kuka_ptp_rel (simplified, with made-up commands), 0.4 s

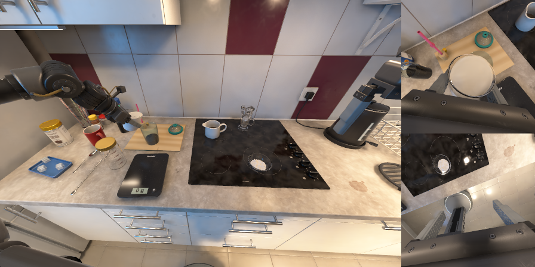R joints 161 31 -130 110 -78 55 153, 409 -287 350, 0 0 -100, 0 -100 0, 110. L joints 126 63 -121 104 -56 2 -83, 596 430 160, 54 -16 -83, -52 -84 -17, 71. Torso joints 713. Base. Head 11 39. Camera 134 17 515, 76 15 -63, 19 -98 0

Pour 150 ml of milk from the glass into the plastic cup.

R: PTP_REL {A1 0.20, A2 -0.14, A3 -0.05, A4 -0.19, A5 -0.17, A6 0.24, A7 -0.24}
L: PTP_REL {A1 1.08, A2 -7.76, A3 -3.98, A4 -2.75, A5 -5.96, A6 0.98, A7 0.97}
L: GRIP(58.4)
SET_torso({t1 -1.6})
